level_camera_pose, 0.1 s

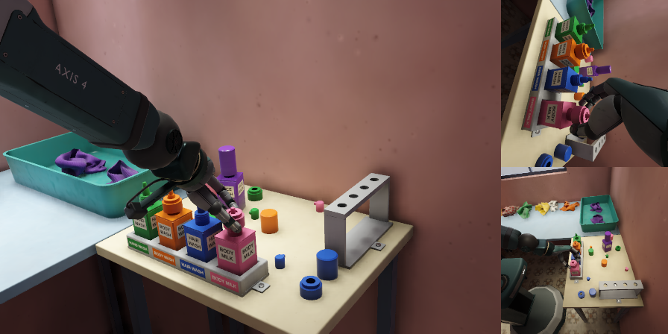R -58 348 690, 54 84 9, -16 0 99, 39, tips 15 20 124, 24 74 125, 7 74 125. Base. Camera 1269, -3 35 93, 100 7 0
R486587422554584509484500599039t500500500i500500500m500500500 B500500500

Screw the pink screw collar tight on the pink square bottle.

R486587422553584509484500599033t500505500i500495500m500495500
